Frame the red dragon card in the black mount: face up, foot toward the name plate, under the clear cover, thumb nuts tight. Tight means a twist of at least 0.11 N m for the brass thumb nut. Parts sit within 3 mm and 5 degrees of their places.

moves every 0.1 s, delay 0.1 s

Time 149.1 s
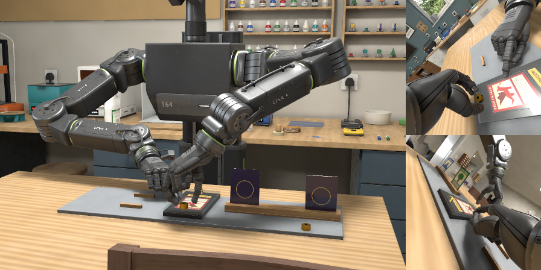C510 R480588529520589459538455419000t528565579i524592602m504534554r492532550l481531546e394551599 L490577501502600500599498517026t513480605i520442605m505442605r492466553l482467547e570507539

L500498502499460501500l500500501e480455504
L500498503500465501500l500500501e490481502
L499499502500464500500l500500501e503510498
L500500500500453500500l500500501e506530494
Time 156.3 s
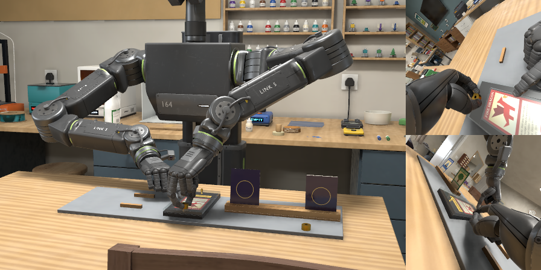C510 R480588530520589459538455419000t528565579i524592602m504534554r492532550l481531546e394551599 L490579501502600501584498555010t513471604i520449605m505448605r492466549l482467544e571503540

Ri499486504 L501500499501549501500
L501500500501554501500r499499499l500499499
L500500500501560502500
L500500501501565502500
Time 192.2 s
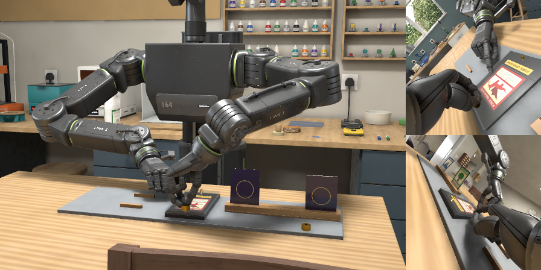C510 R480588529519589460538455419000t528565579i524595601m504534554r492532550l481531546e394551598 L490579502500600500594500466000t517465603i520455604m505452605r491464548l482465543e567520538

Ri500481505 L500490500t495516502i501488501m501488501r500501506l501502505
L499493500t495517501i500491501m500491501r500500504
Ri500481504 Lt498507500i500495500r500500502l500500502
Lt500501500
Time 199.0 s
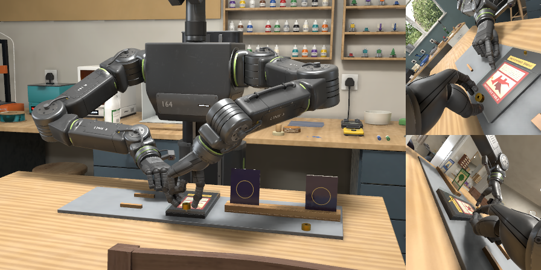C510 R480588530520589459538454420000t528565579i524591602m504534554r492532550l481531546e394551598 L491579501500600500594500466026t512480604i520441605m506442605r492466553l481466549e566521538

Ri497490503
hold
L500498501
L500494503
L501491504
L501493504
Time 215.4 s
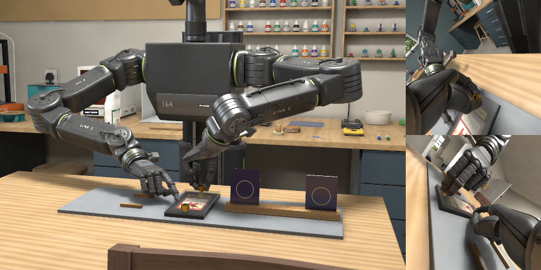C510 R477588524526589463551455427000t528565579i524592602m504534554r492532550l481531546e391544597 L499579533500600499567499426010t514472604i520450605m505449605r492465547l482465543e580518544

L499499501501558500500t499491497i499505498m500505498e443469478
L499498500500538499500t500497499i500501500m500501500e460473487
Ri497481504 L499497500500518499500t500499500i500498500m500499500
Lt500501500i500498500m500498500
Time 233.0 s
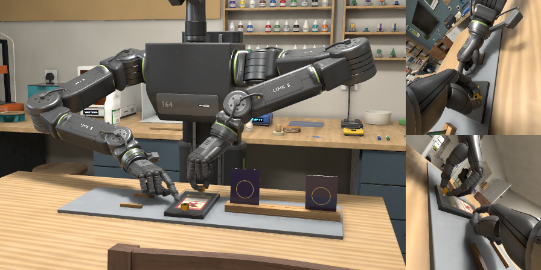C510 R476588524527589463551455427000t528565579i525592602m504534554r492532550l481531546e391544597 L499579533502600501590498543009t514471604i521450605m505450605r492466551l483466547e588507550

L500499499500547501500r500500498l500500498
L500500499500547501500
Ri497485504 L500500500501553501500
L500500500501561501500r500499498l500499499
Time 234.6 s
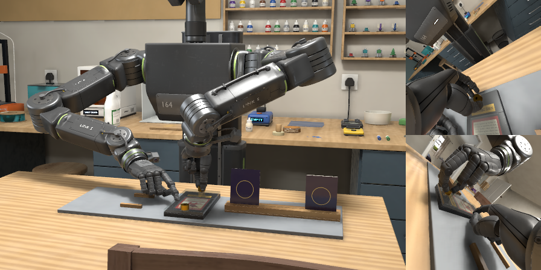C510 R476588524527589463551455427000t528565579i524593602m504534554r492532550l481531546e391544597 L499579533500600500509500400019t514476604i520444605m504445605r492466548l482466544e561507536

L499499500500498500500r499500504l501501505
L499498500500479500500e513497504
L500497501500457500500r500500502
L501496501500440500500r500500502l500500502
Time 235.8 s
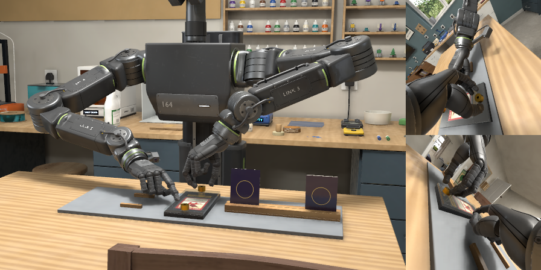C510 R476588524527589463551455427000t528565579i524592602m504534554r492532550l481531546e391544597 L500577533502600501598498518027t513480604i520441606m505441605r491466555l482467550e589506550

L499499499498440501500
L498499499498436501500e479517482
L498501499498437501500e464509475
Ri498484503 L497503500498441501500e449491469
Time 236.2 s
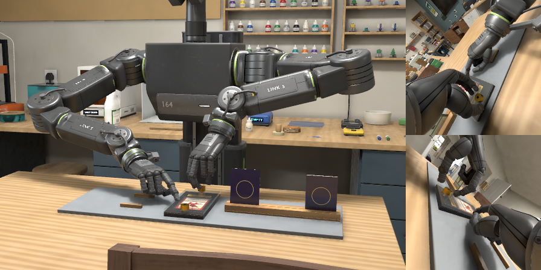C510 R476588524527589463551455427000t528565579i524592602m504534554r492532550l481531546e391544597 L500578533501600502560498580027t513480604i520441606m505441605r491466555l482467550e588513549

L498504501498453500500t500496501i500506500m500505500e443468471
L499503500498471499500t500491501e455467481
Lt500491500i500506500m500505500
L501501500t500495500i499505500m500505500
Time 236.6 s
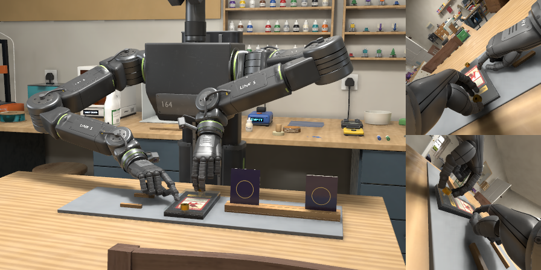C510 R476588524527589463551455427000t528565579i525592601m504534554r492532550l481531546e391544597 L499579533499600500513500599017t513475605i520446606m505445605r491466555l482467550e572507540

Ri497483504 Lt500498499i499502500m500501500
Lt500493498i499503499m500502499l500500499
L500500500500511500500t501486495i499505497m500504497r500500498l500500498e508496504
Ri498483504 L500500500500532500500t501483494i499507497m500506497l501500498
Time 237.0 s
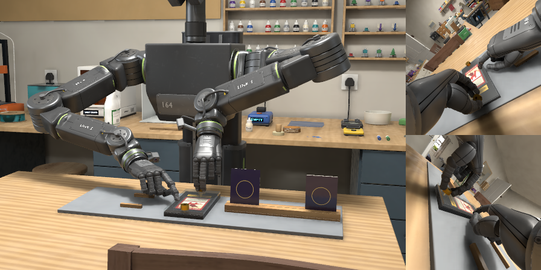C510 R476588524527589463551455427000t528565579i524592601m504534554r492532550l481531546e391544597 L499579533500600500512500599012t513473605i519449605m505448605r491466555l482467550e569505539

L501500501500553500500t501483493m500506497r500500498l501500498e550508525
Ri498482505 L502500501500564500500t500482493i499507498m499506497r500500498l501499498e556515531
L502500500500565500500r500500498e546514528
L501500500500560501500t500484494m499508497r500500498l500500498
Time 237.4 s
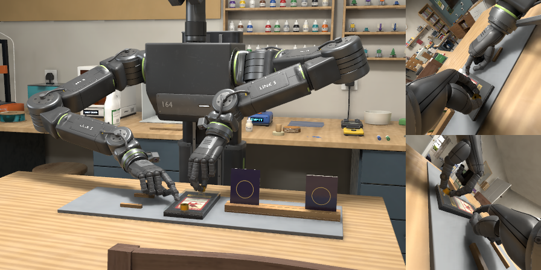C510 R476588524526589463551455427000t528565579i524592602m504534554r492532550l481531546e391544597 L499579534501600501560498580009t514471604i520450605m505448604r491466553l483467548e583506546

Ri498483504 L500499499500554502500i499509497m500508497r500500498l500500498
L500499498500549502500e496486499
L500499498500546502500t499486495r500500498l500500498
L499499498500546501500
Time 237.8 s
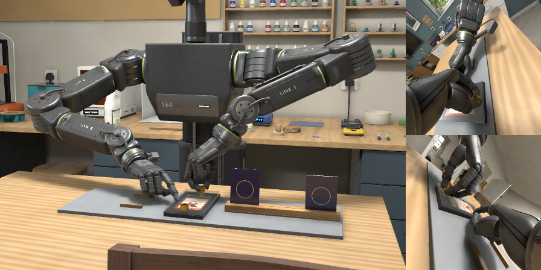C510 R476588524527589463551455427000t528565579i524592602m504534554r492532550l481531546e391544597 L500579534502600500599498516008t515470603i520450605m504448604r492466550l482466545e588504550

Ri498483504 L499499499500551501500r500499498l500499498
L498499499501559501500
L498499500501565502500e466516478
L498499500501567501500
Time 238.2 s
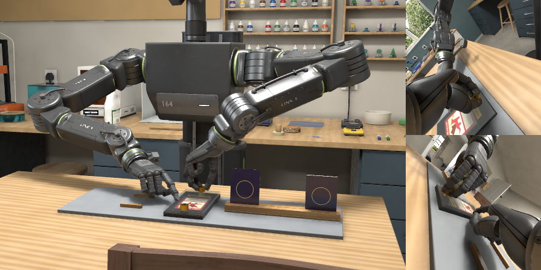C510 R476588524526589463551455427000t528565579i524592602m504534554r492532550l481531546e391544597 L500579533502600499592498462008t515470604i521450605m504448604r492465548l482466543e584509546

L498499501501568501500t497486494i498507497r500499499e450504476
L498499501501567500500t497487495i498506498e443490478
L498498501501552500500t499494498i499503499m500503499e450483484
Ri498484504 L498497501t501500500i500499500m500499500r500501501
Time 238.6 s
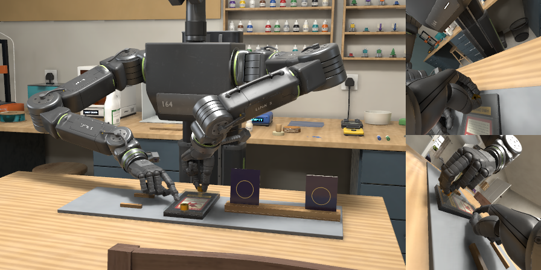C510 R476588524527589463551455427000t528565579i524592602m504534554r492532550l481531546e391544597 L500579533500600500525500403008t514471604i520451605m504448604r492464547l482465543e568510538

L499497501t501501500i501499500
L500498501500503500500t500501500i500498500m500498500
L500499500500501500500t500501500i500497500m500498500
L500499500t500503500i500496500m500496500
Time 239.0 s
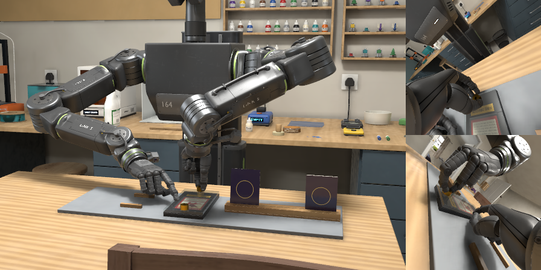C510 R476588524527589463551455427000t528565579i524592602m504534554r492532550l481531546e391544597 L499579533500600500509500400013t515473604i520449605m504446604r492465548l482465543e561507536

Lt498507500i500494500m500495500r500500503l500500502
Li500495500l500501503
L500500501m501499500l500501505
L500499501500484500500i500498501m501500501r500500502
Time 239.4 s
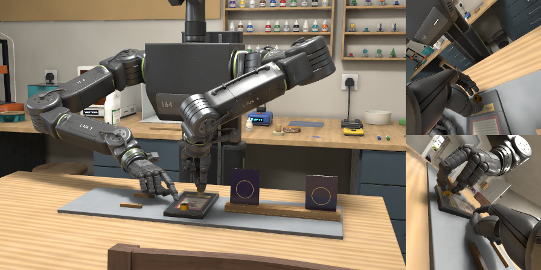C510 R476588524527589463551455427000t528565579i524592602m504534554r492532550l481531546e391544597 L499579533500600500509500400024t514479604i520443605m504441604r492465551l482466545e560507536

Ri499484503 L500498501500461500500l501501503e528497509
L501496500500442500500r500500502l501501502e547499517
L501495500500434500500l500500501e552499522
L501495500500432501500r500500502l500500501
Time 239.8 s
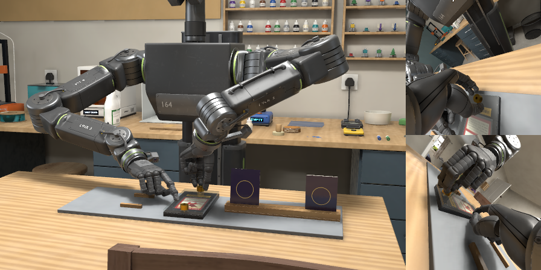C510 R476588524527589463551455427000t528565579i524592602m504534554r492532550l481531546e391544597 L499578533501600500554499416026t513480604i520442606m505442605r492465553l482467549e569506539

L500497500500432501500e543498525
Ri498484504 L500498501500436501500e536498523
L499499501500442501500r500501501e526498518
L499499502500446502500e520505514
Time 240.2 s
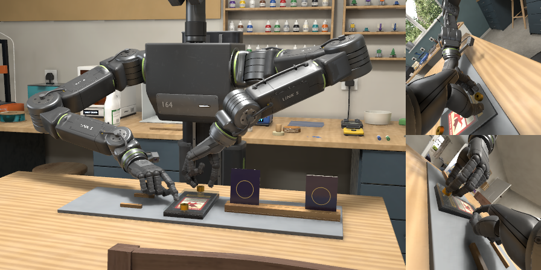C510 R476588524527589463551455427000t528565579i524592602m504534554r492532550l481531546e391544597 L500577533502600500598498482026t513480604i520442606m505442605r492465554l482467550e585505547

Ri499484504 L498499503500447502500e515519510
L498498502499445501500
L499499500498440501500
L499499498498436501500
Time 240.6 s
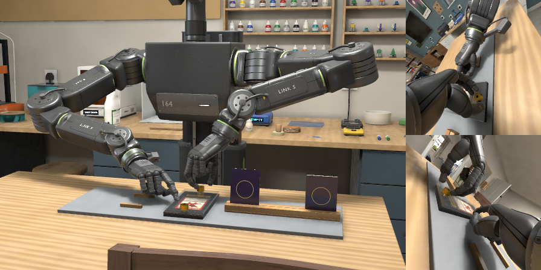C510 R476588524527589463551455427000t528565579i524592602m504534554r492532550l481531546e391544597 L500577534502600502588497547026t513480604i520442606m505442605r492466555l482467550e591510551

Ri499485504 L498501498498436502500e467512476
L497502499498440501500e453497470
L497503501498450500500t499497501i500506500m500504500e441470469
L499503500498468499500t499496501m500505500e452466479
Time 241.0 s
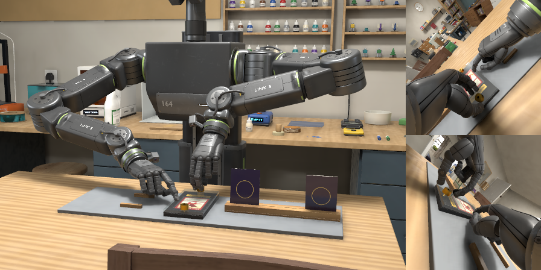C510 R476588524527589463551455427000t528565579i524592602m504534554r492532550l481531546e391544597 L499578533499600502532498595025t513480604i520442606m505442605r492466555l482467550e582514545

L501502499t499496500i499507500m500505500
L502502499499495499500t500494500i499505500m500505500
Lt500496499i499503499m500501499
Lt501491497i499505498m500503498r500500499l500500499
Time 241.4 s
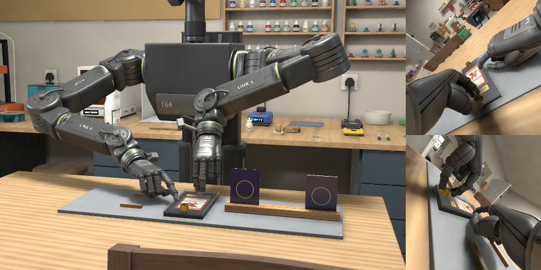C510 R476588524527589463551455427000t528565579i524592602m504534554r492532550l481531546e391544597 L499579533499600500512500599014t512475605i520449606m505448605r492466555l482467550e570505540

L500500501500507499500t501485495i499508497m499505497r500500497l500500498e503497502
L500500501500528499500t502483494i499509497m499506498l501500498
L500500501500549500500m500505498l501499498e547505522
Ri498485505 L502500500500563500500t502483494i498510496m500505498r500500498l501499498e556513530
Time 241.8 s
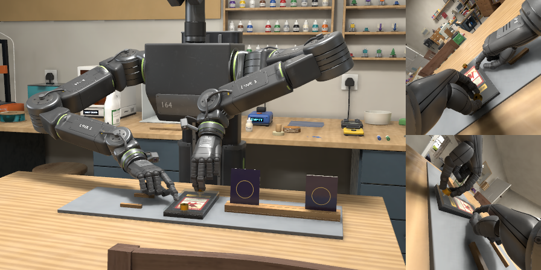C510 R476588524527589463551455427000t528565579i525592602m504534554r492532550l481531546e391544597 L499579533501600500530499595010t513472604i520450605m505451603r492466553l482467548e572505540

L502500500500566500500r500500498e549514529
L502500500500561501500t501484494r500500498l500500498
Ri499486504 L501500500500555502500t500486495i498512496m500507497r500500498l500500498
Ri499485504 L501499499500550502500e498485501
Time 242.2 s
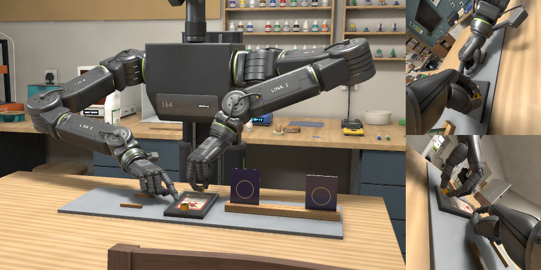C510 R476588524527589463551455427000t528565579i524593603m504534554r492532550l481531546e391544597 L499579534502600501588498547009t513470603i520448605m504449604r492466551l482466546e588508549

Ri498485504 L501499499500547501500r500500498l500500498
L500499499500545501500
L500500500500549501500
L500500500501557501500t502486495r499499499l500499499
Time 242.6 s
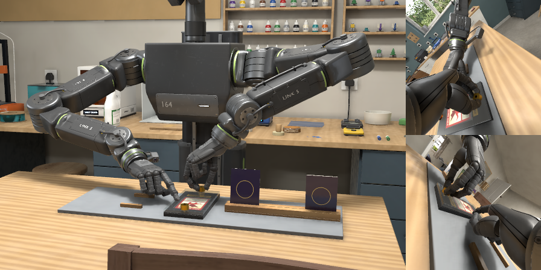C510 R476588524527589463551455427000t528565579i525593602m504534554r492532550l481531546e391544597 L499579533502600499600498491009t512471604i521449605m505449604r492466548l482466544e587505549

L500499501501564501500e469517479
L499499501502568501500
Ri498485503 L499499501501568501500e452506476
Ri497485503 L499499502501568500500i497510496r500499499l500499500e443494477
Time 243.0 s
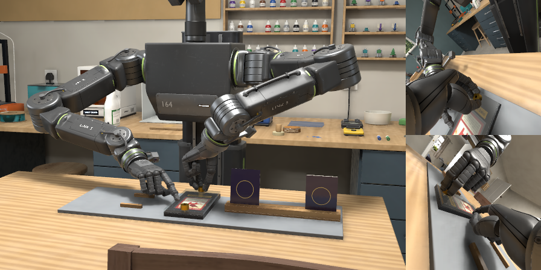C510 R476588524527589463551455427000t528565579i525593602m504534554r492532550l481531546e391544597 L499579533500600500564500423009t512471604i521450605m505450604r491466548l482465543e578511542

Ri497486503 L500499501500555500500t501492497i499505498m500504498r500499500e448482483
Ri497484503 L500497501500532499500t500499500i501500500m500499500r500501500l500501500
Lt500500499i501499500m500498500r500501500l500501500
L501498501500503499500t500501500i500498500m500497500
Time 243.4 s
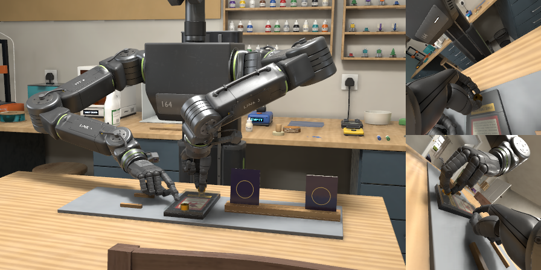C510 R476588524527589463551455427000t528565579i525592601m504534554r492532550l481531546e391544597 L499579533500600500510500401011t512473604i521449605m505450604r491466548l482465543e561507536

Lt500501499i500497500m500497500
Ri497483504 Lt500502500i500496500m500497500
Lt500505500i500493500m500494501r500500503l501501503
Li499495500r500501503
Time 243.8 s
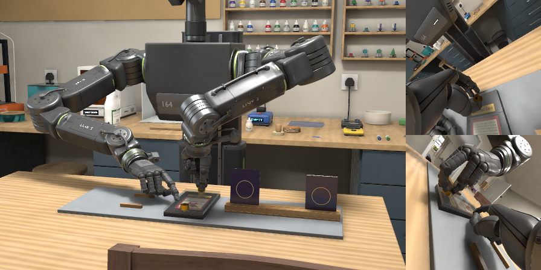C510 R476588524527589463551455427000t528565579i524592601m504534554r492532550l481531546e391544597 L499579533500600500509500400017t512475604i521446605m505446604r491466547l481466543e560507536

Lt501504501r500500506l501502503
L500499500500487500500m501499501r500500504l500500504
L500497500499465500500l500500503e526498508
L500496500499445500500r500500502
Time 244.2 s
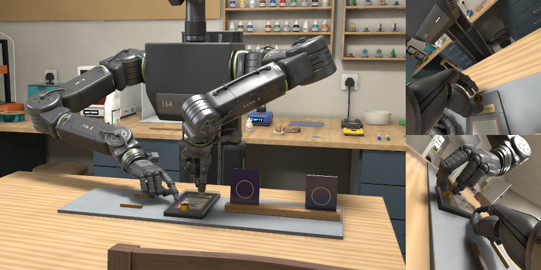C510 R476588524527589463551455427000t528565579i524592601m504534554r492532550l481531546e391544597 L499579533500600500518500402026t513480605i520442605m505442605r492466553l482467548e561507536

L500495501500436501500r500500502l500500501
L500495501500433501500l500500501
Ri498482505 L500497500500432501500e547499526
L500498500500435501500e539501524
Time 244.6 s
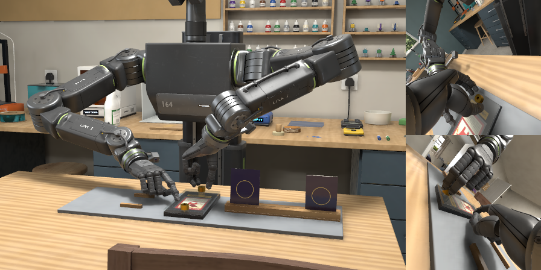C510 R477588524527589463551455427000t528565579i524592602m504534554r492532550l481531546e391544597 L499577533502600499581498442026t513480605i520442605m506442605r492466555l482467549e577505543

Ri498483505 L500499501500440502500e529500520
L499499502500445502500e521504515
Ri498484504 L498498503500447502500e518517512
L498498502499446501500
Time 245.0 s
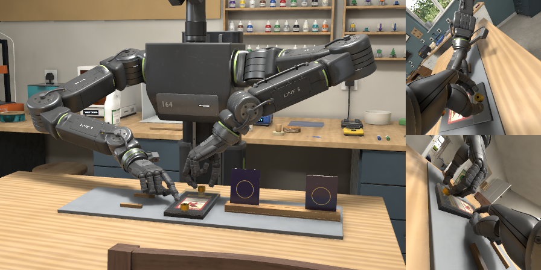C510 R476588524527589463551455427000t528565579i524592602m504534554r492532550l481531546e391544597 L500578533502600501599498512026t513480605i520442605m506442605r492466555l482467550e588505550

Ri498484504 L499499500499441501500
L498499498498437501500
Ri498485504 L498501498498436501500e469513477
L497502499498439501500e455501471
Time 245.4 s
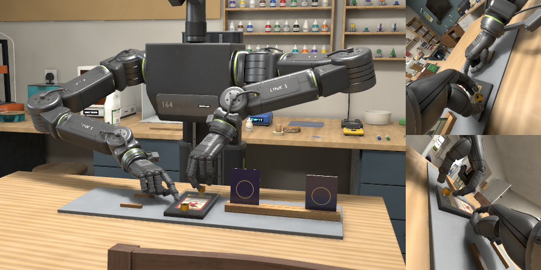C510 R476588524527589463551455427000t528565579i524592602m504534554r492532550l481531546e391544597 L500578534501600502566498575026t513480605i520442605m506442605r492466555l482467550e589513550

L497503501498446500500t500496500i500503500m500503500e442474468
L499503500498464500500t500494500i500505500m500505500e450468478
Ri498485504 L501502499498482499500m500505500e469471488
Lt500495500i500505500m500506500
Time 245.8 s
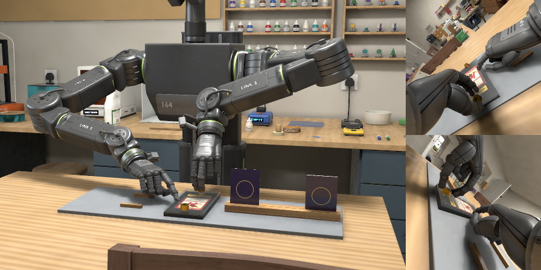C510 R476588524527589463551455427000t528565579i525593602m504534554r492532550l481531546e391544597 L499579533499600501514500599018t513476605i520445605m506445605r492466555l482467550e573508540

Ri498486503 Lt500496500i500505500
Lt500495498i499502499m500502499
Ri498485503 L500500500500504499500t500489496i499503498m499504497r500500498l501500499
L500500500500523499500t500488495i499503498m499505497l501500498
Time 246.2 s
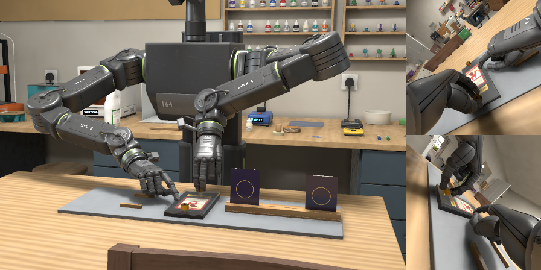C510 R476588524527589463551455427000t528565579i525593602m504534554r492532550l481531546e391544597 L499579533500600500512500599013t513474605i520449605m506448605r492466555l482467550e569504539

L500500500500545500500t500488496r500500497e543507521
Ri497484504 L501500500500561500500t500486496i499504499m500505498l501500498e555514529
L502500500500566500500t500485495i499505499m500506498r500500498l501500498e549513529
L501500500500562501500t500484494i499506498m500507497r500500498e533506522
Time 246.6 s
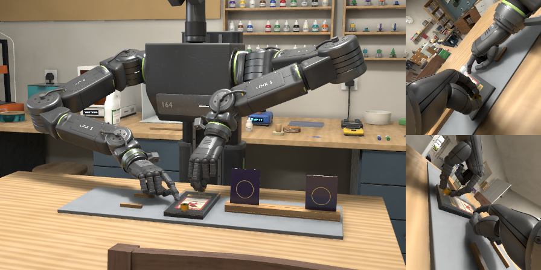C510 R476588524526589463551455427000t528565579i524592601m504534554r492532550l481531546e391544597 L499579534502600501561498579010t514472604i519449604m505449605r492467552l483467547e581506545

Ri498484504 L500500500500557502500i499508497m500508496r500500498l500500498
L500499499500551502500r500500498l500500498
L500499498500548502500i499507498r500500498e494490497
L499499498500545501500
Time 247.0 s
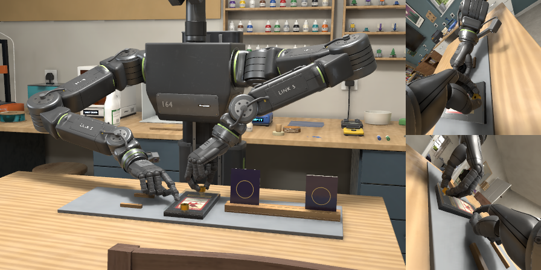C510 R476588524527589463551455427000t528565579i524592602m504534554r492532550l481531546e391544597 L500580534502600501598498521010t514471604i519449604m505448604r492467550l482467545e588505550

L499499499500548501500
L499499499500555501500t498486495r500499499l500499499
Ri498483505 L499499500501563501500e472519480
L498499500501567501500e460513476
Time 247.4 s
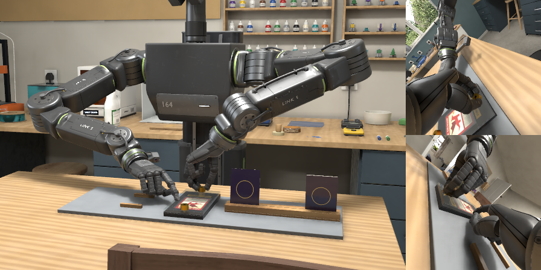C510 R476588524526589463551455427000t528565579i524592602m504534554r492532550l481531546e391544597 L500579533502600499592498460010t514471604i519449605m505448604r492466549l482466544e585508547

L498499501501568501500
Ri498484504 L498499501501568501500r500499499l500499499e445495477
L499499501501559500500t499491497i500504499m500505498e445485481
L499498501501538499500t500498500i500501500m500501500r500501500l500501500
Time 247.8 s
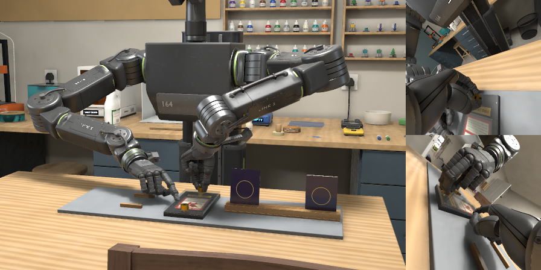C510 R476588524527589463551455427000t528565579i524592602m504534554r492532550l481531546e391544597 L499579533499600500532500405010t513472604i519450604m505449604r492465548l482466543e570511539

L499497501t500501500i500499500m500499500r500501501l500501501
Li500498500m500498500
Lt499501499i500497500m500497500
Lt500501499i500497500m500497500
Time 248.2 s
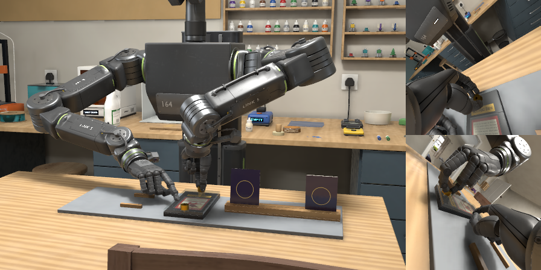C510 R476588524527589463551455427000t528565579i524592602m504534554r492532550l481531546e391544597 L499579533500600500510500400014t514474604i520448605m505447604r492466549l482466544e561507536

Lt499505500i500496500m500496500r500500501l500500501
Lt499506500i500496500r500501502l500501503
Lm500497501r500499504
L500499500500492500500i500498501r500500504
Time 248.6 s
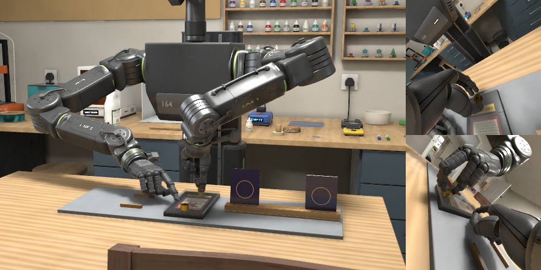C510 R476588524527589463551455427000t528565579i524592602m504534554r492532550l481531546e391544597 L499579533500600500510500400023t513479604i520443605m505443605r492467550l482467546e560507536

L500498500500470500500l501501502e522496507
Ri498485503 L501497500499449500500i500499500l501501502
L501495500499437500500r500500502l501500501e551501520
L501495501500433501500l500500501e552500524
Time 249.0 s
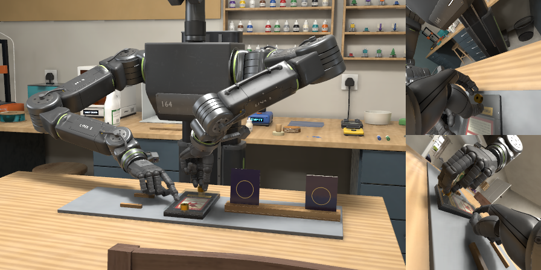C510 R476588524527589463551455427000t528565579i524592602m504534554r492532550l481531546e391544597 L499578533501600499548499412026t513480604i520442605m505442605r492467554l482468548e567506538

L500496501500432501500e548497526
Ri498484504 L500498500500434501500l500500501e541498525
L499498500500439501500
L499498501500445502500e522502516
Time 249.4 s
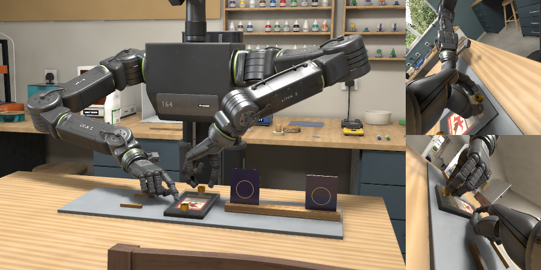C510 R476588524527589463551455427000t528565579i524592602m504534554r492532550l481531546e391544597 L500578533502600500597498475026t513480604i520441605m505442605r492466555l482468549e584506547

L498498503500447502500l500499501e517516512
L498499502499446501500
L499499500498442501500
L499499499498438501500
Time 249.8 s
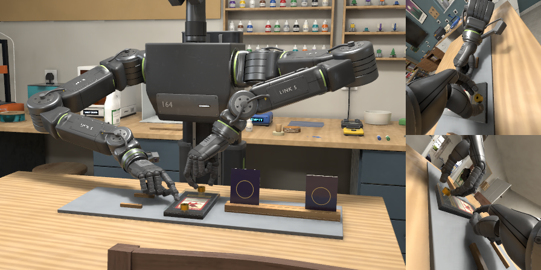C510 R476588524527589463551455427000t528565579i524592602m504534554r492532550l481531546e391544597 L500578534502600502591497541026t513480604i520441605m505442605r492466555l482467550e590509551

L498500499498436502500e473515479
L498502499498439501500e459505473
L497503500498444500500m500502500e442481468
L499504500498460499500t500494501i500506501m500505500e446468475
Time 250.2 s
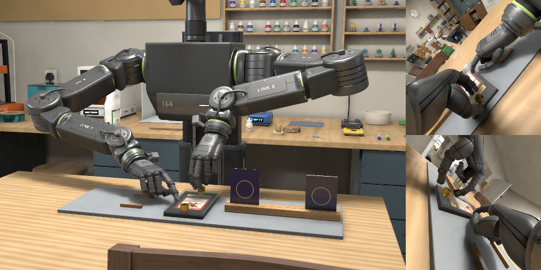C510 R476588524527589463551455427000t528565579i524592602m504534554r492532550l481531546e391544597 L499578533499600502538499593026t513480604i520441605m505442605r492466555l482467550e583514546

L500502499498478499500t500490501i500509501m500506500e463471486
Li500505500m500506500
Lt500495500i500505499m500505500
Ri498484505 L501501500t500496498i500503499m500502499
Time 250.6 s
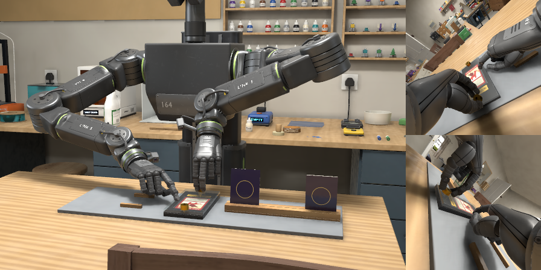C510 R476588524527589463551455427000t528565579i524592602m504534554r492532550l481531546e391544597 L499579533499600500511500599014t513474605i520448606m505448606r492466555l482467550e570505540

L500501500500502499500t501491496i499506498m500503498r500500498l500500498
L500501500500519499500t501487495i499507498m499504497e516497507
Ri498485504 L500500500500542500500t501485495i499507498m499505498r500500497l501500498e539503519
Ri498485504 L501500500500559500500t502482493i499509497m500506497l501500498e555512528
